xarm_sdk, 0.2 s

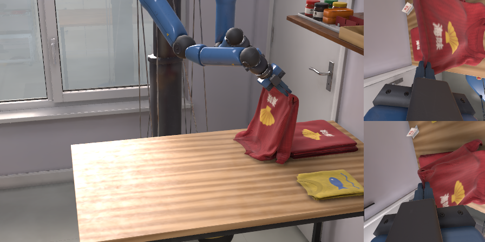R 636 179 284, 15 72 -67, -14 -66 -74, 6. L 453 212 285, 42 51 -75, -39 -64 -66, 6. Base. Camera 2122 -1027 944, -82 41 -39, 44 90 1
right.set_servo_cartesian([635.9, 178.6, 283.6, -132.4, -0.1, -11.8])
right.set_gripper_position(54)
left.set_servo_cartesian([453.5, 212.0, 285.4, -138.9, -4.1, -35.0])
left.set_gripper_position(56)
base.move(0.0, 0.0, 0.0)

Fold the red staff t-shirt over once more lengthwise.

right.set_servo_cartesian([635.0, 174.6, 285.0, -132.2, -0.2, -11.8])
right.set_gripper_position(41)
left.set_servo_cartesian([452.3, 208.1, 286.9, -138.7, -4.0, -35.1])
left.set_gripper_position(41)
base.move(1.3, 8.8, 0.0)
